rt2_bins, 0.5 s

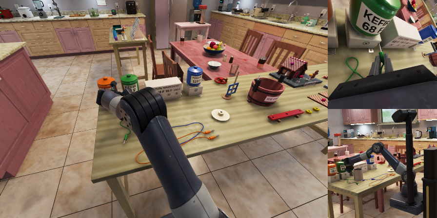R 712 132 102, 61 -55 -57, 2 -71 71, 13. Base. Head -14 40. Camera 24 133 588, 74 -19 -64, -24 -97 0

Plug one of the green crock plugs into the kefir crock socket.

0 134 139 98 115 126 128 234 128 128 128 128 128
